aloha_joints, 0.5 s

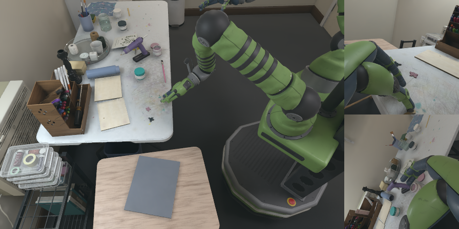R joints -1 25 2 117 -72 -36 127, 641 -24 1014, 5 99 -14, 96 -9 -28, 118, tips 15 -28 141, 23 110 144, 6 110 144. L joints 11 46 13 125 77 -93 34, 565 400 762, 56 47 -68, 44 -86 -24, 14, tips 16 -20 147, 16 -64 144, 6 -34 81. Torso joints 349. Camera 45 892 1569, 42 -44 -80, -73 -68 -1
[0.192, 0.807, 0.219, 2.173, 1.337, -1.617, 0.589, 0.12, 0.016, -0.020, 0.147, 0.016, -0.064, 0.144, 0.006, -0.034, 0.081, -0.018, 0.429, 0.041, 2.045, -1.252, -0.622, 2.208, 1.00, 0.015, -0.028, 0.141, 0.023, 0.110, 0.144, 0.006, 0.110, 0.144, 0.349]

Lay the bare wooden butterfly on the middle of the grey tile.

[0.165, 0.818, 0.260, 2.194, 1.389, -1.663, 0.608, 0.14, 0.009, -0.013, 0.145, 0.015, -0.063, 0.144, 0.006, -0.034, 0.082, -0.018, 0.429, 0.041, 2.047, -1.250, -0.622, 2.206, 1.00, 0.015, -0.028, 0.141, 0.023, 0.110, 0.144, 0.006, 0.110, 0.144, 0.349]
